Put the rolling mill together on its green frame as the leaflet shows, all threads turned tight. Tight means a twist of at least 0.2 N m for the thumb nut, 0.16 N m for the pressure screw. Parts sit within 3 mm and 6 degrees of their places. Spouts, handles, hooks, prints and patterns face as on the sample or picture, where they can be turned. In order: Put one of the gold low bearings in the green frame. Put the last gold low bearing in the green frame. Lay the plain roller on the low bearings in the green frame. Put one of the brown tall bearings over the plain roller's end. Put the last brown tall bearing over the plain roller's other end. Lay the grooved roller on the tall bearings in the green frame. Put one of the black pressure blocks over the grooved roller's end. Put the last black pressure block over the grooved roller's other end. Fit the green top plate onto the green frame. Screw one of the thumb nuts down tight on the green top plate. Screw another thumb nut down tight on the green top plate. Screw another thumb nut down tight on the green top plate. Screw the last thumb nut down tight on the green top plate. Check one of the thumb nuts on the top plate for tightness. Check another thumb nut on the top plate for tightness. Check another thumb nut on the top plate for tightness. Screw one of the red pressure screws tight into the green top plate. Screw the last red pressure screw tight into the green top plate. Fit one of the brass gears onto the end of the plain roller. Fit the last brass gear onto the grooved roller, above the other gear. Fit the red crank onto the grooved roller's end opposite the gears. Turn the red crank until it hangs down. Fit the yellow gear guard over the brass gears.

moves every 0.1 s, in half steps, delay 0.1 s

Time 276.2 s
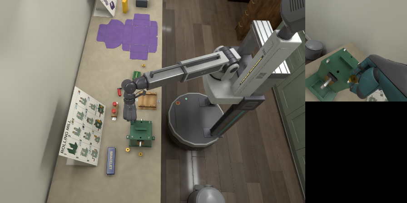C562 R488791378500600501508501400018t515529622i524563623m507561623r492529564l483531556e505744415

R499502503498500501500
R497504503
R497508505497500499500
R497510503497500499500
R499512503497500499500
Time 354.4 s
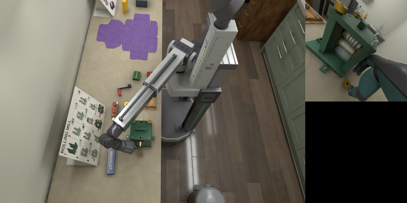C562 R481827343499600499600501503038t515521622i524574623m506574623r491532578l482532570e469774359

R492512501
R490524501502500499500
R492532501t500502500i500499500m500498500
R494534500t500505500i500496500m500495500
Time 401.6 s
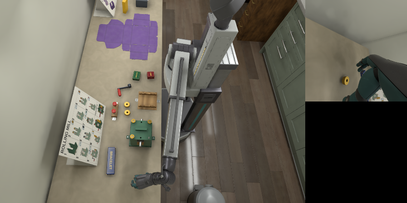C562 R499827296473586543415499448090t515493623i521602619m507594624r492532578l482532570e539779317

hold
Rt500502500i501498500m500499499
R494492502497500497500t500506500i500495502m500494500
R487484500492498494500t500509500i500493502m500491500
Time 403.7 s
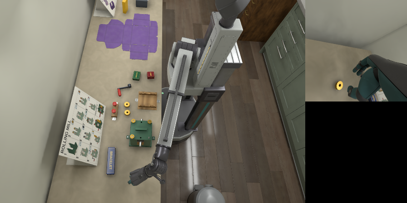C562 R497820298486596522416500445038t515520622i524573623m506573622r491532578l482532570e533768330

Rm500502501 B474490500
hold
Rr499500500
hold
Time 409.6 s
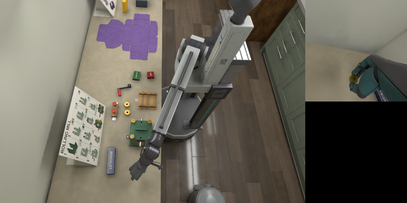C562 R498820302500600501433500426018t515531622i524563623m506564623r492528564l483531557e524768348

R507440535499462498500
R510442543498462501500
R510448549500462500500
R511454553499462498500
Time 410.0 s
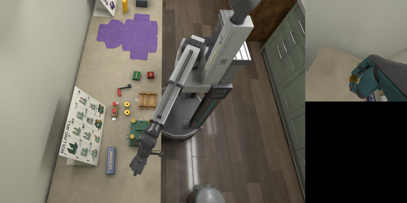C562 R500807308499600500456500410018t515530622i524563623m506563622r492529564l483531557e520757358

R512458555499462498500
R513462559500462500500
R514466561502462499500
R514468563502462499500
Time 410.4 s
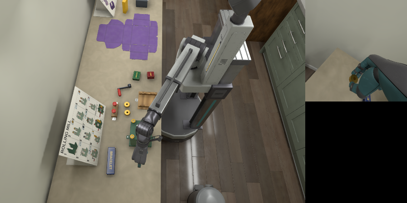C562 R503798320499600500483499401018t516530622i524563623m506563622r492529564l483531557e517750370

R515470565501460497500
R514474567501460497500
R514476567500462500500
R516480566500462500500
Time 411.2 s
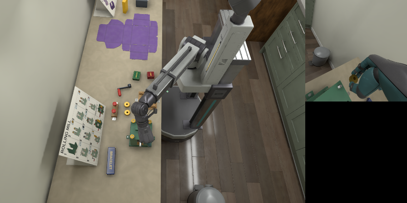C562 R511789346499600499538499407018t516530622i524563623m506563622r492529564l483531557e512742391

R502514525503482497500
R499510511
R499502504502498499500
R499500503
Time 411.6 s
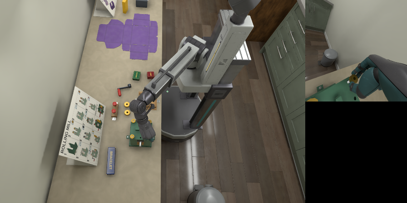C562 R512791352500600500551500414018t516530622i524563623m506563622r492529564l483531557e510744394

Rt500513496
hold
hold
R494502502501500496500
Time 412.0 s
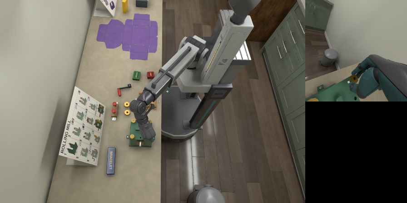C562 R512791352500600500551500414018t515530622i524563623m506563623r492529564l483531557e510744394

R494506500502500493500
R494506500
R496504501501500497500
R499504503
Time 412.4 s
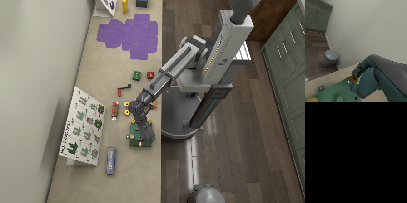C562 R512792352503600501551499414018t515530622i524563623m506564623r492529564l483531557e508745393

R499508503
R497510503
R497510503
R499508503
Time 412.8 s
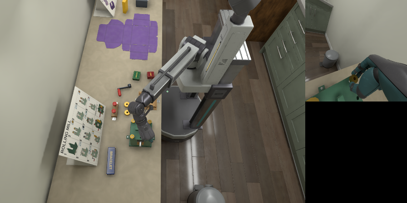C562 R512794352503600501551499414018t515530622i524563623m506564623r492529564l483531557e508747393

R499506503
hold
hold
hold
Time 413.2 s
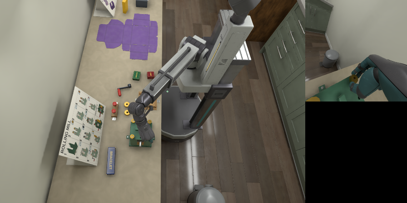C562 R512796352503600501551499414018t515531622i524563623m506564623r492529564l483531557e508748393

hold
Rt502512496
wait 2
R497500503499500504500
R499502504498508507500
R499502504498546507500
R497502503501586502500
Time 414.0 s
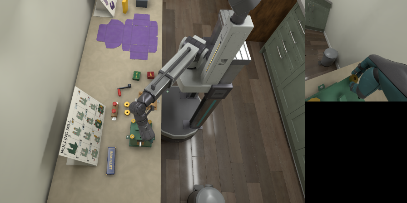C562 R512796352500600501545500411017t514531621i524563623m506564623r492529564l483531557e510748394

R497502503500608500500
R497502503500614500500
R499502503500614500500t503512496i498493498
R499502503501614502500
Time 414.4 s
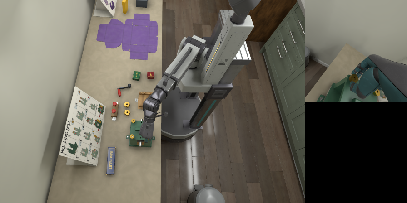C562 R512796352501600501471501404017t515531621i525563623m506564622r492529564l483531557e527748401

R499502503501614502500
R499502503501614502500
R496502501501614502500
R496502501501616502500
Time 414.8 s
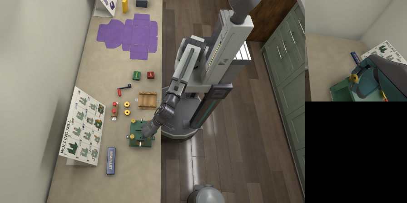C562 R512796352501600500410501456017t516531621i524564623m506563622r492529564l483531557e543748393

R496502501501616502500
R496502501502614499500t501509498i499495499m500496499
R497502503502614499500t500503499i500498500m500499500r500500499
R497502503502600499500t501500500i500501500m500501500r500500501
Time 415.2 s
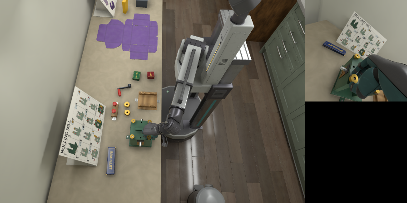C562 R512796352501600499407501537018t515530622i524563623m506563622r492529564l483531557e547748373

R496502501503522501500t501500500r499500500
R497500503502440499500t501500500i500501500m500501500r500500499
R499498504502396499500i500502500m500501500r500500499
R499498503500386500500t500498499i500504500m500503500
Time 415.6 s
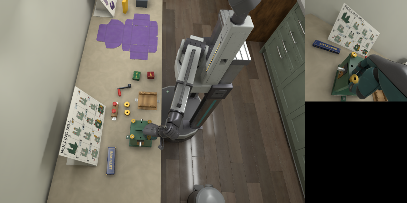C562 R512796352501600500407501536021t516528622i524564623m506564622r492529565l483531557e546748367

R499500503498386501500t499498499
R497498503498386501500
R499498503498386501500t499499500i500502500m500502500r500501506l500500506
R499498503496386499500m500502500l500500505
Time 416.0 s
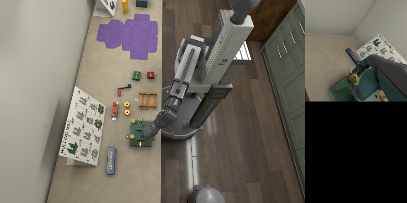C562 R512796352500600502411501455026t515526621i524568623m506567622r492529565l483531557e545748388

R496496501496386499500t500499501m500502500l500501509
R494496502496386499500t500500501i499499500m501499500r499502509l500502510
R494496502497386499500t500504500i499496500m501496500
R496496501497386499500t500505500
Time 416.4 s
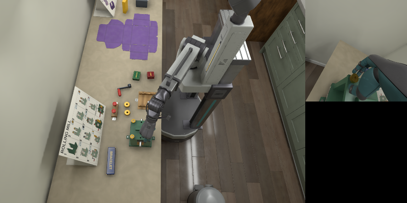C562 R512796352499600501473501404028t515525622i524568623m506568622r492531576l482531568e532748400

R498498501497384499500t500505500i500496500m500496500l500501502
R498498501499400496500t500504500i500501500m500501500
R496498501499478496500t500501500i500499500m500499500r500500499
R496498501499562498500t500505498i500497499m499497499r500499497l501500499
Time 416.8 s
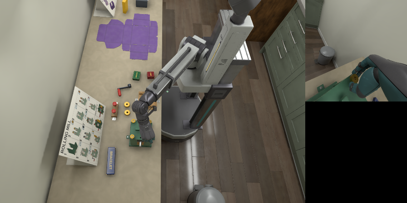C562 R512796352499600501543501410021t516530622i523566623m507566623r491531579l482532571e513748396

R501498504499604498500t500511496i499494499m499494498r500499496l501499496
R499498503499614498500t501512496i499493499m499493498r500499496l502499496
R496500501500616500500i499492499m500493498r500499496l502499496
R498500501500614500500t503510497i499492498r500499496l502499496
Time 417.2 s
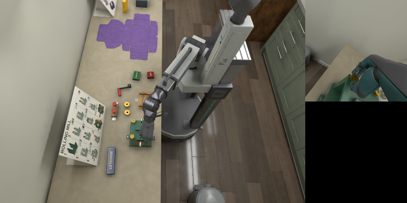C562 R512796352501600501472501404018t515532621i524566623m506564622r491531575l483531567e527749401

R498498501500614500500r500499496l501499496
R498500501501614502500r500499496l501499496
R496500501501616502500m500495498r500499496l500500497
R496500501501616502500t501511496r500499496l500500497
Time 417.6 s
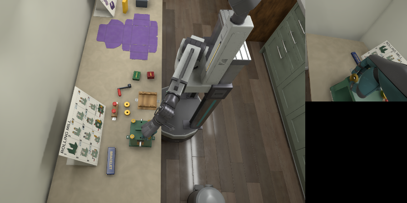C562 R512796352501600500410501456017t516532621i524565623m506563622r492529571l484530561e543748393

R496500501503616501500r500499496
R496500501502616499500t501509497i499495499m500497499
R496500501502616499500t501503499i500498500m500499500r500500501l500500501
R496500501504600499500t501500500i500501500m500501500r500501502
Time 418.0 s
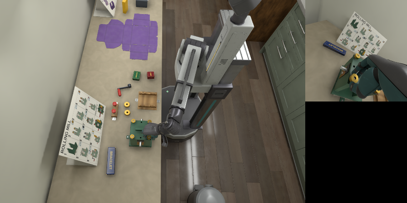C562 R512796352500600499407501537018t515531621i524564623m506563622r492528568l483530559e547748373

R496500501504522499500t501500500
R496500501502440499500t501500500i500502500m500501500
R497498505500396500500t501500500i500502500m500501500
R499498503500386500500t500498500i500504500m500504500
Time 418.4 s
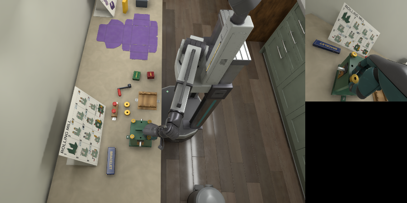C562 R512797352501600500407501536022t516528622i524566623m506564622r492529570l483530560e546748367

R499498503498386501500i500502500
R496498501498386501500t499499499m500502500
R498498501498386501500t499499500m500502500r500501503l500500503
R498498501498386501500t499499500i500501500l500500505
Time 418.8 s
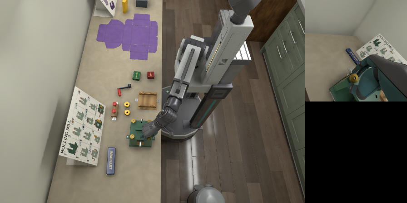C562 R512797352500600502411501455026t516527621i524569623m506568622r492529570l483530560e545748388

R497496503496386499500r500500504l499501507
R494496502496386499500r499501503
R494496502497386499500t500499500r499501503
R496498499497384499500t500501500i499500500r500501503l500502505
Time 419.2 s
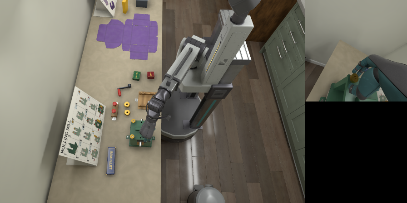C562 R512797352499600501473501404028t515526622i524569623m506569622r491530575l482531567e532749401

R497498499499384496500t500504500i499497500m500496500
R496498501499392496500l500501503
R496496501499430496500t500504500i500496500
Rt500504500i500496500
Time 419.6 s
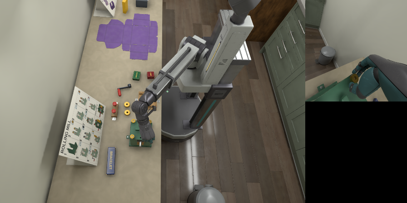C562 R512796352499600500548501412023t515529622i523567623m506566622r492531578l482532570e513748396

Ri500496500m500501500
Rt500502499i500500499m500499500
R498500501500506500500t500506498i500498499m500497499r500500497l501500498
R498500501500546500500t501511496i499496499m500494498r500499496l502499496
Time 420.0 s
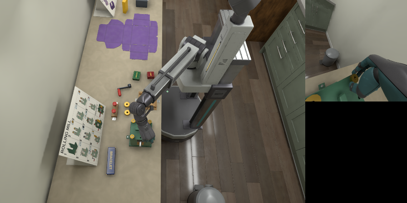C562 R512796352500600500552500415021t515530622i524565623m506566623r492531578l482532570e509748394

R498500501500588500500i499495499r500499496
R499500503500610500500t502511496i499495499r500499496l502499496
R499500503500614500500t502512496i499495499r500499496l501499496
R499498503498614501500r500499496l501499496
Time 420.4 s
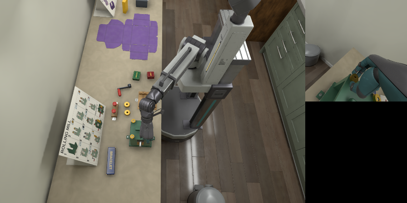C562 R512797352500600501492501400018t515532621i524565623m506565622r492530574l483531565e521749400

R498498501498614501500i499494499r500499496l501499496
R498500501501614502500r500499496l501500497
R496500501501616502500m500494499r500499496
R496500501501616502500r500499496l500500498
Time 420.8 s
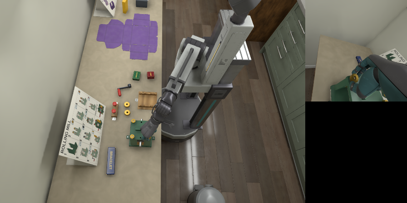C562 R512796352501600501422501438018t515532621i524565623m506565622r492529569l484530560e540749397

R496500501501616502500
R496500501503616501500m500495498r500500496l500501499
R494500502502616499500t502509497i499496499m500497498r500500498
R494500502502616499500t501503499i500499500m500499500r500500501l500500501
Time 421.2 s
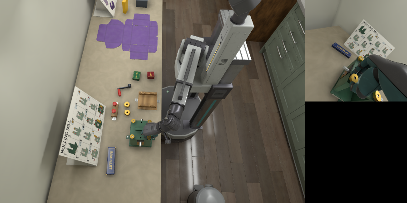C562 R512796352500600499401501517018t515531621i524564623m506564622r492528566l483530558e548748378

R497500503502600499500t500501500i500501500m500501500l500499501
R497500503502522499500t500501500i500502500
R497500503502440499500t501500500m500502500
R497498505502396499500i500502500
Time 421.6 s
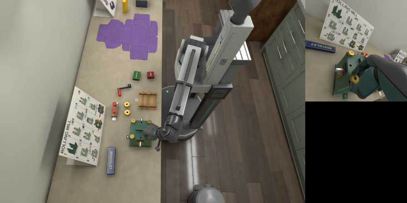C562 R512797352500600499415501553021t515529622i524565623m506565622r492528567l483530559e544748363

R499498503501386502500t500498499i500503500m500503500
R497498503498384501500t499498499m500503500
R497498503498386501500
R499498503498386501500i500501500m500502500r499501505l500501504
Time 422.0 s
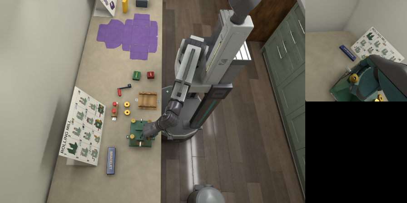C562 R512797352501600501403501474027t515527621i524568623m506569623r492528567l483530559e547749384

R499498503498386501500t500499500i500501500l500501505
R496496501496386499500t500499501i500501500r500501505l500502509
R496496501496386499500t500500501m500499500r500503507l499502509
R494496502497386499500t500504500i500497500m500496500
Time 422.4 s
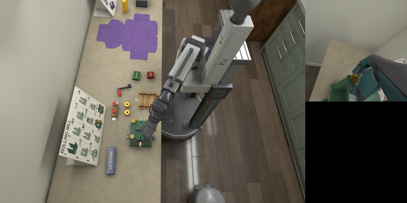C562 R512797352500600502454501411029t515525622i524569623m506570623r492529574l483531566e536749399

R494498502497384499500t500505500
R496498501497384499500m500496500
R496496501497400499500t500504500i500497500m500496500
R496498501499478496500t500503500i500497500m500501500
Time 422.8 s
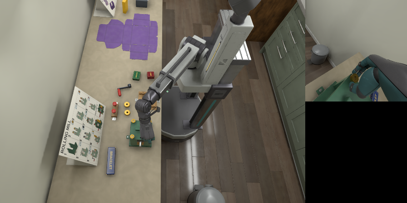C562 R512797352498600501534501406022t515530622i524566623m506566623r492532578l482532570e517749398

R496500501501560496500t500499500i500497500
R501500502501604497500t500503499i499500500m500498500r500500499
R499498503500614500500t501508497i499497499m500494498r500499497l501500498
R497498503498614501500t501513496i499494499m500492498r500499496l502499496
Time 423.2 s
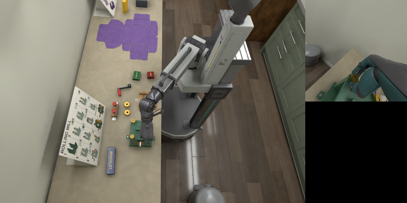C562 R512797352501600501492501400021t515530622i524566623m506566623r492532578l482532570e521749400

R498498501499614503500t502513496r500499496
R498498501501614502500i499493498r500499496l502499496
R497498499501616502500i499493498m500493498r500499496l502499496
R496498499501616502500r500499496l501499496
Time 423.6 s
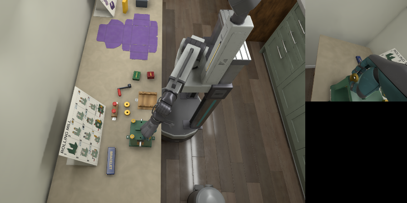C562 R512797352501600500421501438018t515532621i524565623m506564623r492530574l483531565e540749397

R496498501501616502500r500499496l501499496
R496500501502616499500m499495498r500499496
R496500501502616499500t502510497i499496499m499496498
R496498501502614499500t500504499i500499500m500499500r500500501l500500501
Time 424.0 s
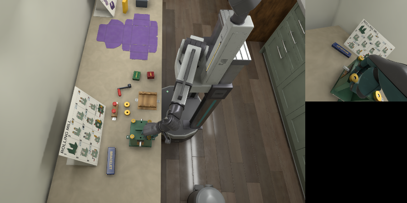C562 R512797352501600499401501517018t515531622i524564622m506563623r492529569l484529560e548749379

R494498502504600499500t499500500i500501500m501501500r500501502
R494500502504524499500t500500499
R496500501503440501500t501500500i500502500m500501500
R499498503501396502500m500501500
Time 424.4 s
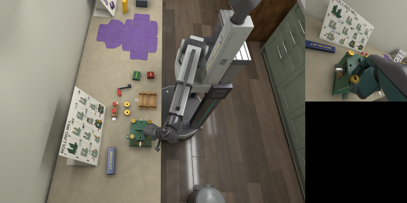C562 R512797352500600499415501553022t513528622i524565622m507564623r492530571l484529562e544748363

R499498503500386500500t501499500i500504500m500504500
R499498503500384500500t501497499i500503500
R497498503498384501500i500501500
R498498501498386501500t500498500m500502500r500500501l500501502
